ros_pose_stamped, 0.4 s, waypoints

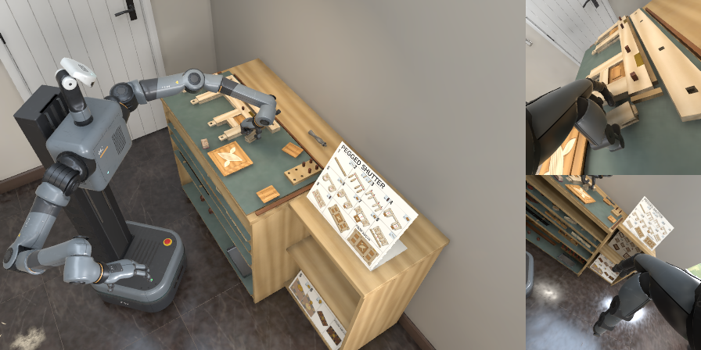R 373 -449 1005, 1 -1 -100, 70 72 0, 96, tips 17 -13 122, 29 106 123, 6 107 125, -18 107 121. L 559 447 866, 0 0 -100, 91 -42 0, 21, tips 17 -21 108, 26 -72 109, 6 -44 75, -13 -40 66. Base. Camera 960 -968 2294, -15 63 -76, 97 24 0
right_pose: {position: {x: 0.3732, y: -0.4487, z: 1.0046}, orientation: {x: 0.375, y: 0.927, z: -0.002, w: 0.005}}
right_gripper: {position: 0.0960}
right_thumb: {thumb_x: 0.0169, thumb_y: -0.0128, thumb_z: 0.1219}
right_index: {index_x: 0.0291, index_y: 0.1061, index_z: 0.1235}
right_middle: {middle_x: 0.0056, middle_y: 0.1071, middle_z: 0.1246}
right_ring: {ring_x: -0.0180, ring_y: 0.1069, ring_z: 0.1210}
left_pose: {position: {x: 0.5586, y: 0.4465, z: 0.8656}, orientation: {x: 0.844, y: 0.536, z: -0.001, w: 0.000}}
left_gripper: {position: 0.0208}
left_thumb: {thumb_x: 0.0169, thumb_y: -0.0205, thumb_z: 0.1080}
left_index: {index_x: 0.0262, index_y: -0.0718, index_z: 0.1092}
left_middle: {middle_x: 0.0056, middle_y: -0.0438, middle_z: 0.0748}
left_ring: {ring_x: -0.0131, ring_y: -0.0400, ring_z: 0.0663}
base: {forward: 0.0000, left: 0.0000, turn_left: 0.000}

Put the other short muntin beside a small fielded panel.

right_pose: {position: {x: 0.3730, y: -0.4489, z: 1.0045}, orientation: {x: 0.375, y: 0.927, z: -0.002, w: 0.005}}
right_thumb: {thumb_x: 0.0168, thumb_y: -0.0127, thumb_z: 0.1219}
right_index: {index_x: 0.0291, index_y: 0.1059, index_z: 0.1235}
right_middle: {middle_x: 0.0056, middle_y: 0.1070, middle_z: 0.1246}
right_ring: {ring_x: -0.0180, ring_y: 0.1068, ring_z: 0.1211}
left_pose: {position: {x: 0.5588, y: 0.4467, z: 0.8620}, orientation: {x: 0.844, y: 0.536, z: 0.001, w: 0.001}}
left_gripper: {position: 0.0193}
left_thumb: {thumb_x: 0.0169, thumb_y: -0.0229, thumb_z: 0.1080}
left_index: {index_x: 0.0256, index_y: -0.0693, index_z: 0.1091}
left_middle: {middle_x: 0.0056, middle_y: -0.0442, middle_z: 0.0746}
left_ring: {ring_x: -0.0133, ring_y: -0.0400, ring_z: 0.0656}
